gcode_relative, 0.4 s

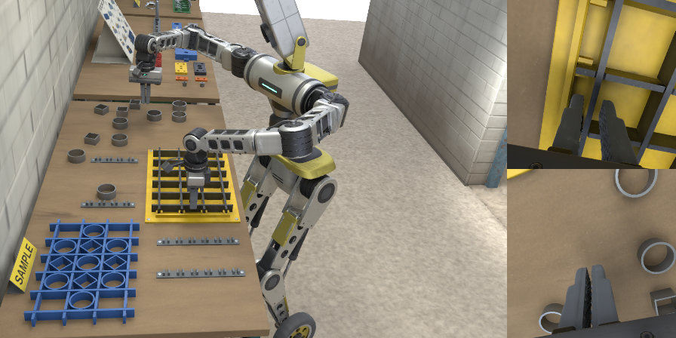R 342 -405 140, 0 0 -100, 82 -58 0, 4. L 462 115 42, 0 -1 -100, -49 -87 0, 18. Base. Camera 1223 1248 975, -56 -65 -51, -79 61 10

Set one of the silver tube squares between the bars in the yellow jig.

T1 G91 G1 X22.7 Y-85.3 Z-18.0 A0.1 B-0.3 C-8.5 S6.8
T2 G91 G1 X-20.3 Y34.3 Z50.1 A0.2 B0.2 C0.0 S92.4
